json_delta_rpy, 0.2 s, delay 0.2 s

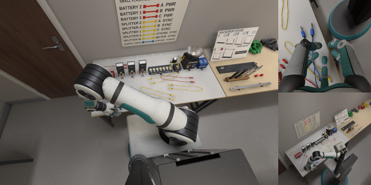R 315 299 837, 4 -55 -84, -14 82 -55, 37, tips 0 -26 146, 27 -8 148, 21 18 147, -15 21 146, -28 -5 147. Base. Camera 3 180 1741, 44 -8 -90, -17 -99 0

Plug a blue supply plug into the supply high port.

{"arm": {"position": {"x": 31.5, "y": -39.5, "z": -10.5}, "rotation": {"roll": 8.3, "pitch": 0.2, "yaw": -1.8}, "grip": 0.22, "thumb": {"thumb_x": 0.0, "thumb_y": 1.3, "thumb_z": 0.1}, "index": {"index_x": -2.1, "index_y": 0.8, "index_z": 0.7}, "middle": {"middle_x": -2.6, "middle_y": 0.0, "middle_z": -0.4}, "little": {"little_x": 1.2, "little_y": -1.0, "little_z": -0.1}}}
